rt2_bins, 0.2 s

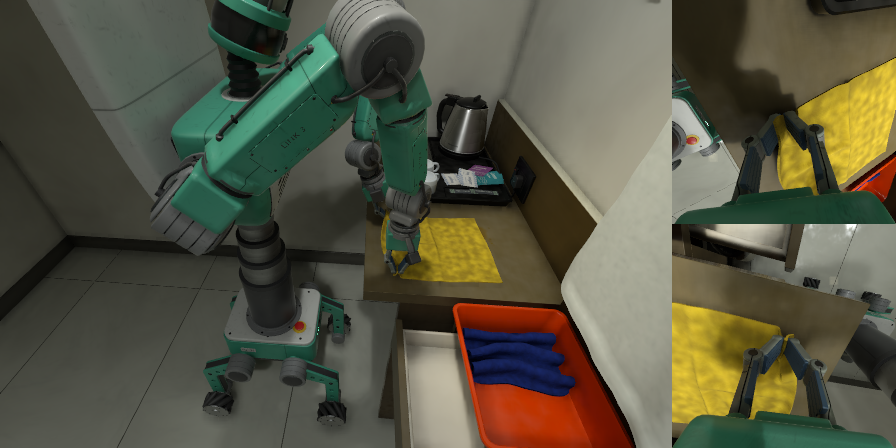R 390 -116 787, 1 0 -100, -100 1 -1, 5. L 379 92 788, 41 0 -91, 91 -1 41, 3. Base. Camera 287 -686 1400, -7 76 -64, 100 8 -1

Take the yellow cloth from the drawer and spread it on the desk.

0 128 128 128 128 128 128 255 129 128 128 128 128 128 255 128 128 128
